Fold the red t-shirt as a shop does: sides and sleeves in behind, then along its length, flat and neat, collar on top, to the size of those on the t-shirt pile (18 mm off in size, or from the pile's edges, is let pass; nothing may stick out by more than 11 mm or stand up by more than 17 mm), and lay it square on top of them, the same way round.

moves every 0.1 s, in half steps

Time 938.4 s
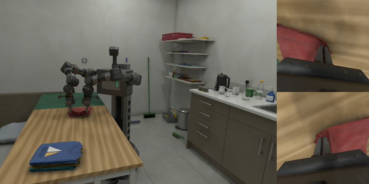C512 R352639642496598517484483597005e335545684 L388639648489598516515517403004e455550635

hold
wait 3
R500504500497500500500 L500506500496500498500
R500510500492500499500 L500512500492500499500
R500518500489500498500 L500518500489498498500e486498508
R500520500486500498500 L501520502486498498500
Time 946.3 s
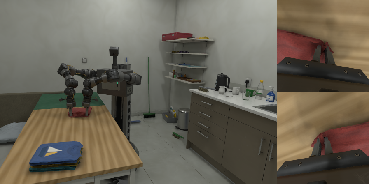C512 R353647645499600505483495599010e325550689 L386647651493600503516504401013e446553639

hold
R499508498500500500497 L500508497502500499496
hold
L500510497500500500500
hold
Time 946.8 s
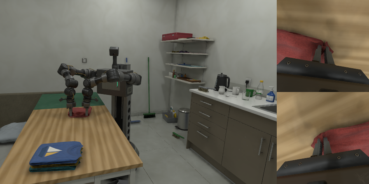C512 R353647645499600505483495598007e325550689 L386647651494600503516504401012e446553639

L502508499499500498497
hold
L500510497500500500497
hold
hold
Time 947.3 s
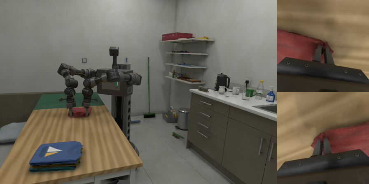C512 R353647645499600505483495598007e325550689 L386647651493600503516504401011e446553639

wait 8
R499500498 L502502499
R499490498 L502492499
R498480501499500498497 L501482502500500497497
R501472504 L500474503
R499468506 L499468506500500500500
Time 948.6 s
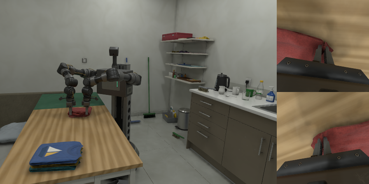C512 R353644645500600504483496598007e324547690 L386644651495600504516504401010e446550639

R499468506 L499468506
R500474503 L501472504
R501480502 L501480502
R501488502 L501488502
hold
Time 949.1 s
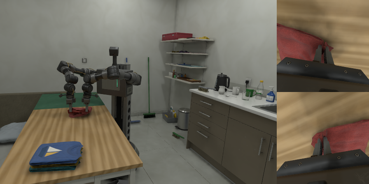C512 R352638646500600504483496598007e324544692 L386638652494600504516504401010e448547640

R500500500
hold
R500500500
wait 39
R500506500498502501500 L500506500e497496502
R500512500497502500500 L500512500
R501520502494500499500 L502516499
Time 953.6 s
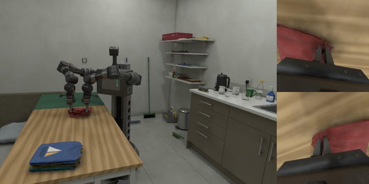C512 R353639646499600503484497599007e323544692 L386639652494600503516504401010e447546640

R501522502493500498500 L500520497
R501522502493500498500 L500520497
R503522500493500500500 L502522499
R503520500493500500500 L502518499
R502516499494500499509 L500514497
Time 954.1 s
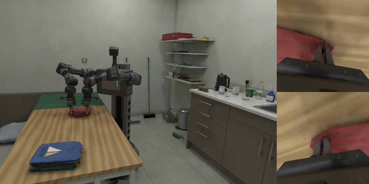C512 R353645646500600498484502599007e320548692 L387644651494600504516505401010e447550639

R499508496492500499500 L499508498
R501504492489500498520
R503500490488500497500
R502498489489500498513 L501500502
R502498486
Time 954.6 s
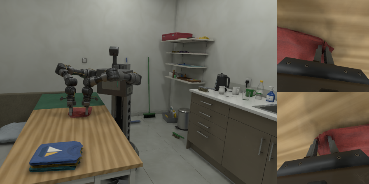C512 R353646644502599490484510598033e317550694 L386645651494600504516504401010e446551639

R503498488497500500508
R503498488502500499500
R501500492503500500500
R501500494503500500500
hold
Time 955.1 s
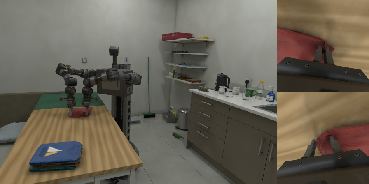C512 R354645642502599490484511598046e319550693 L386645651494600504516504401010e446551639

hold
hold
R500496500503500500500
R500494500506500501500
R501492502508500501500
R502492503510500503497
